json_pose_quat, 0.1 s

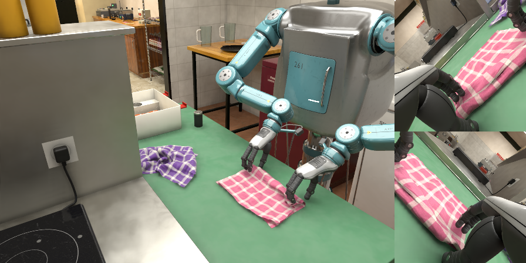R 377 30 23, 23 2 -97, 97 11 23, 48, tips 15 15 124, 21 78 125, 4 78 126. L 378 231 23, 22 -3 -97, -97 12 -22, 48, tips 15 -15 125, 21 -78 125, 4 -78 125. Base. Camera 999 710 601, -45 -78 -44, -86 51 -3
{"right": {"position": [0.377, 0.030, 0.023], "rotation": [0.078, 0.660, 0.742, 0.083], "gripper": 0.048, "thumb": [0.015, 0.015, 0.124], "index": [0.021, 0.078, 0.125], "middle": [0.004, 0.078, 0.126]}, "left": {"position": [0.378, 0.231, 0.023], "rotation": [0.074, -0.658, 0.745, -0.085], "gripper": 0.048, "thumb": [0.015, -0.015, 0.125], "index": [0.021, -0.078, 0.125], "middle": [0.004, -0.078, 0.125]}, "base": [0.000, 0.000, 0.000]}

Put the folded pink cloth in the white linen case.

{"right": {"position": [0.378, 0.029, 0.038], "rotation": [0.069, 0.648, 0.754, 0.079], "middle": [0.004, 0.078, 0.125]}, "left": {"position": [0.378, 0.231, 0.039], "rotation": [0.071, -0.648, 0.754, -0.081], "gripper": 0.049, "thumb": [0.015, -0.014, 0.125]}}
